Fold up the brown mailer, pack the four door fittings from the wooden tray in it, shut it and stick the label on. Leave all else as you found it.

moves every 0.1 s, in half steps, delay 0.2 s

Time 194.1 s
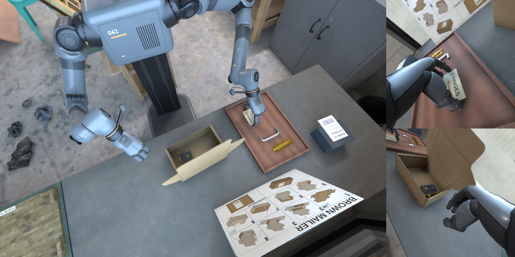C567 R434679303500600500578499438023t517527623i525567625m506567625r486567621e353672365 L562716356500600500451500587054t516501623i528406625m506456568r487460560e548636462

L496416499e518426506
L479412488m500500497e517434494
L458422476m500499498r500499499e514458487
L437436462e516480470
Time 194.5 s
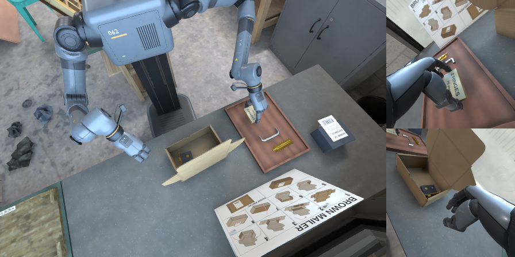C567 R434679303500600500578499438023t517527623i525567625m506567625r486567621e353672364 L562705356500600499451501587054t516501623i528406625m506456565r487459558e551627463

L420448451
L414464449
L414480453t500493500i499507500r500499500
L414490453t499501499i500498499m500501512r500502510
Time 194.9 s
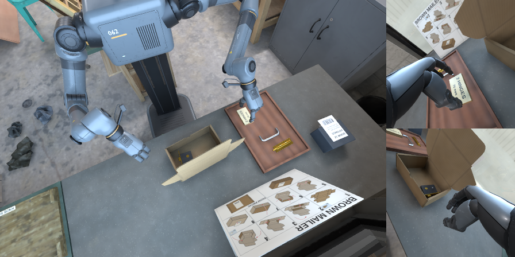C567 R434679303500600500578499438023t517527623i525567625m506567625r486567621e353672364 L549690348500600500451500587044t517494624i527413626m506455563r487458557e554622457

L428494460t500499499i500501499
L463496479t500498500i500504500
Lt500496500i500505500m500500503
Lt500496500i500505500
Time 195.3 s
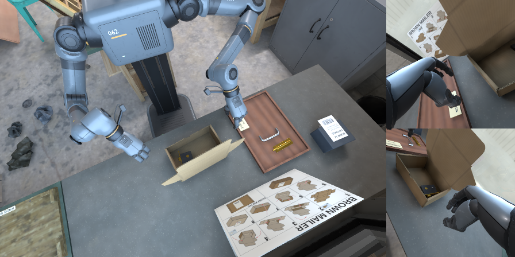C567 R434679303500600500578499438023t517527623i525567625m506567625r486567621e353672364 L531687338500600500451500587039t517491623i527416625m506456572r487460564e556634443

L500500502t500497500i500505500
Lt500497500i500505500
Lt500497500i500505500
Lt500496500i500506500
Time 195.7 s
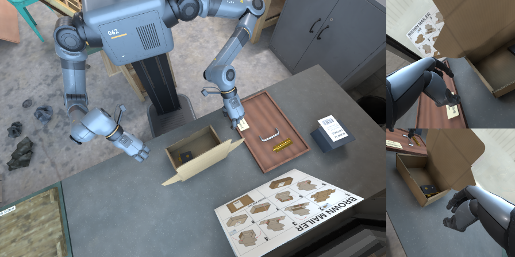C567 R434679303500600499578499438023t517527623i525567625m506567625r486567621e353672364 L530687338500600500451500587031t517487623i526422625m506456575r487460567e556635443

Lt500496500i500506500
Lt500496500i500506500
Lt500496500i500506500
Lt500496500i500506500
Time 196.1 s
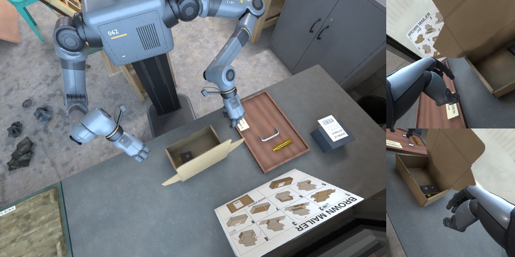C567 R434679303500600500578499438023t517527623i525567625m506567625r486567621e353672364 L530687338500600500451500587024t517483624i526429625m506456575r487460567e556635443

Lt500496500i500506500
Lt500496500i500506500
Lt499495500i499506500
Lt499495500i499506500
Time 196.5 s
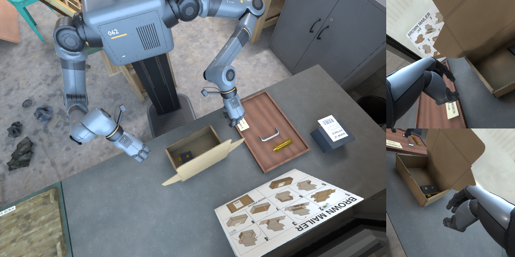C567 R434679303500600500578499438023t517527623i525567625m506567625r486567621e353672364 L530687338500600500451500587016t517478624i525436625m506456575r487460567e556635443

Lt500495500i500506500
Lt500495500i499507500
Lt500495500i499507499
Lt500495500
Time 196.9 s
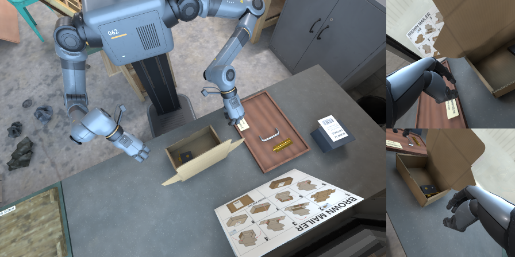C567 R434679303500600500578499438023t517527623i525567625m506567625r486567621e353672364 L530687338500600500451500587007t516473624i524443625m506456575r487460567e556635443

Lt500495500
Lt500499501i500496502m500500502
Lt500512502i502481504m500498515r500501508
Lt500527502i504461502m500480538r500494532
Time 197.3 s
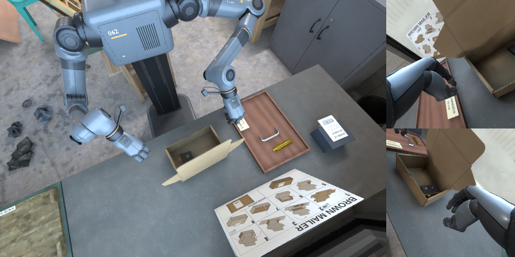C567 R434679303500600500578499438023t517527623i525567625m506567625r486567621e353672364 L530687338500600500451500587000t517467624i524450625m506456575r487460567e556635443

Lt500539499i505452498m500456546r498470551
Lt501533497m500447534r496444546
Lt501521496m500459513r495439524
Lt500511497i501490497
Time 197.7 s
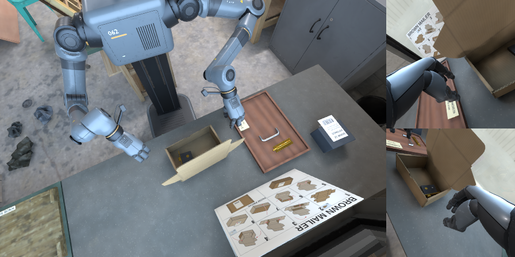C567 R434679303500600500578499438023t517527623i525567625m506567625r486567621e353672364 L530687338500600500451500587045t517490626i527417629m506441612r487456598e556635443

Lm500487499r498484498
Lr499493498
hold
hold
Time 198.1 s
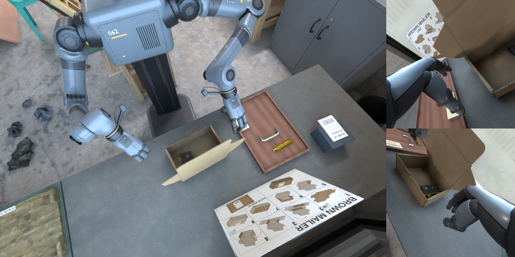C567 R434679303500600500578499438023t517527623i525567625m506567625r486567621e353672364 L530687338500600500451500587096t517512622i529396624m506399625r482396622e556635443

L519506512500502500500
L545514531500506500500
L556524541500510500500
L553532538500510500500
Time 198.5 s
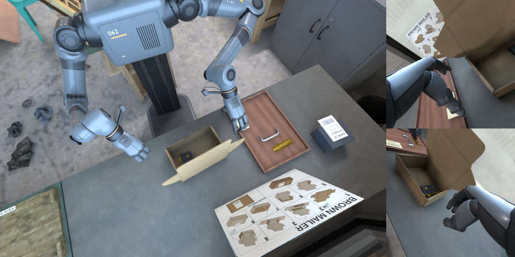C567 R434679303500600500578499438023t517527623i525567625m506567625r486567621e353672364 L532688339500600500452500587096t517513622i529394624m506393625r482393621e556633444

L545538527500508500500
L537542519500506500500
L528552515500504500500
L521562512
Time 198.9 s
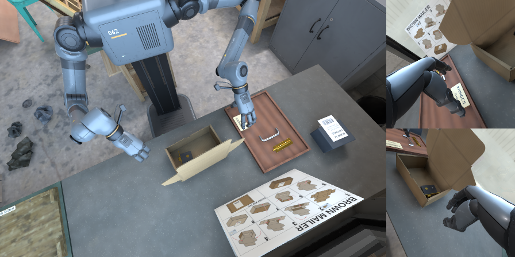C567 R434679303500600499578499438023t517527623i525567625m506567625r486567621e353672364 L543694347500600500458500591096t517513622i529394624m506393625r482393621e555624454

L512548508
L503520503
hold
hold
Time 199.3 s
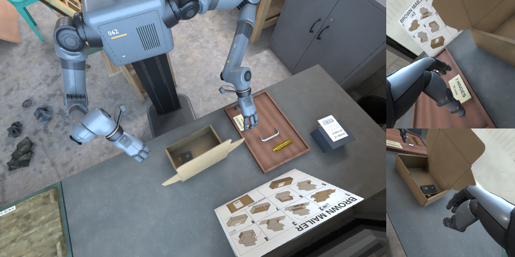C567 R434679303500600500578499438023t517527623i525567625m506567625r486567621e353672364 L548706349500600500460500591096t517513622i529394624m506393625r482393621e553630457

hold
hold
L503528497
L505556493e492542490
